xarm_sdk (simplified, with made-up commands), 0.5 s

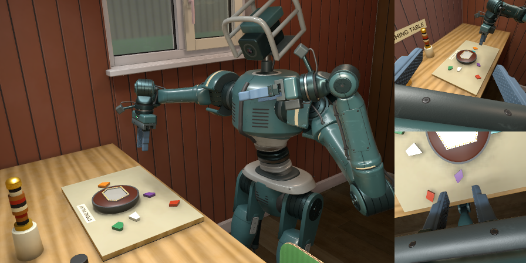R 415 -244 219, 16 -1 -99, -11 -99 -1, 37. L 345 243 454, 41 -89 -22, -90 -36 -24, 110. Base. Camera 962 839 649, -56 -77 -31, -79 61 -6
right.set_servo_cartesian([414.9, -243.7, 218.7, -179.5, -9.1, -6.4])
right.set_gripper_position(282)
left.set_servo_cartesian([344.5, 242.5, 454.5, -132.8, -71.1, -114.1])
left.set_gripper_position(850)
base.move(0.0, 0.0, 0.0)

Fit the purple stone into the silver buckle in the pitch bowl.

right.set_servo_cartesian([416.2, -230.5, 155.7, -179.6, -0.2, -6.4])
left.set_servo_cartesian([344.6, 242.5, 454.4, -132.8, -71.1, -114.1])
base.move(-0.1, -0.1, 0.0)
